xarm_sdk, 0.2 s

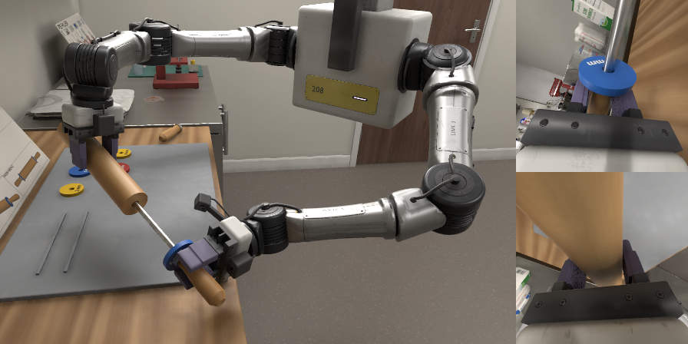R 682 -220 173, 14 0 -99, -98 11 -14, 49. L 732 71 90, 98 -19 1, -4 -26 -97, 31. Base. Camera 1079 440 517, -73 -51 -46, -59 81 3
right.set_servo_cartesian([682.3, -220.5, 173.3, -171.9, 1.2, -96.3])
right.set_gripper_position(442)
left.set_servo_cartesian([731.7, 71.1, 89.7, -89.2, -15.0, -101.1])
left.set_gripper_position(283)
base.move(0.0, 0.0, 0.0)

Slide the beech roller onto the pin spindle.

right.set_servo_cartesian([690.2, -172.6, 160.8, -171.8, 1.4, -96.2])
right.set_gripper_position(352)
left.set_servo_cartesian([732.3, 70.8, 90.3, -89.1, -15.2, -101.2])
left.set_gripper_position(195)
